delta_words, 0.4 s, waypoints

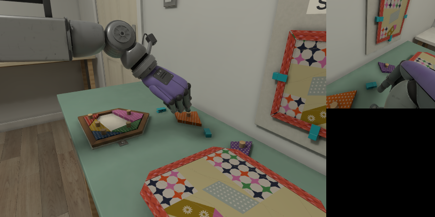R 47 212 507, 24 87 42, 82 5 -57, 10, tips 15 27 122, 15 68 123, 6 36 87, -9 32 78, -18 32 70. Base. Camera 299, 0 40 92, 100 0 0

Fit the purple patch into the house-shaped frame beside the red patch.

R right 84 down 1 near 51 ccw 27 close 1t500500500i500501500m500500499r500500499l500500501 B500500500
